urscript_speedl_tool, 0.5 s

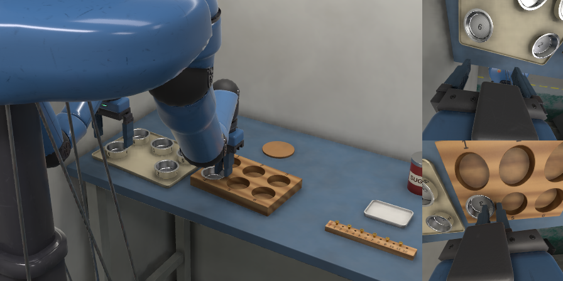R 33 974 1609, 0 100 0, 85 0 -53, 19. L -268 922 1694, 0 100 0, 85 0 -53, 94. Camera 1027, 0 48 88, 100 0 0

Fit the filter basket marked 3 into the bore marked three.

speedl(in_tool([0.001, 0.000, 0.025, 0.00, 0.00, 0.00]), a=5) # right
rq_move(204) # right
speedl(in_tool([0.000, 0.000, 0.000, 0.00, 0.00, 0.00]), a=5) # left
rq_move(0) # left
